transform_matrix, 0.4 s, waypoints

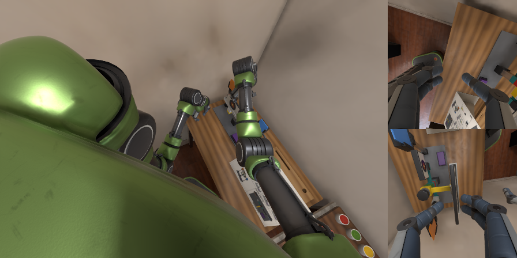R 640 131 386, -5 6 -100, -84 54 8, 32, tips 0 -25 145, 12 24 146, -12 24 147. L 466 264 294, -3 0 -100, 94 -33 -3, 35, tips 0 27 145, 12 -26 146, -12 -26 147. Base. Camera 85 38 1029, 35 25 -90, 58 -81 0
right matrix: -0.541 -0.839 -0.049 0.640 -0.840 0.538 0.065 0.131 -0.028 0.076 -0.997 0.386; gripper: 0.032; thumb: 0.000 -0.025 0.145; index: 0.012 0.024 0.146; middle: -0.012 0.024 0.147
left matrix: 0.332 0.943 -0.031 0.466 0.943 -0.332 -0.003 0.264 -0.013 -0.029 -1.000 0.294; gripper: 0.035; thumb: 0.000 0.027 0.145; index: 0.012 -0.026 0.146; middle: -0.012 -0.026 0.147
base: 0.000 0.000 0.000

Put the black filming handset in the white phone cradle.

right matrix: -0.521 -0.853 -0.011 0.619 -0.852 0.519 0.070 0.114 -0.054 0.046 -0.998 0.468; gripper: 0.033; middle: -0.012 0.025 0.147
left matrix: 0.332 0.943 -0.032 0.466 0.943 -0.332 -0.001 0.265 -0.012 -0.029 -1.000 0.294; thumb: 0.000 0.026 0.145; index: 0.012 -0.025 0.146
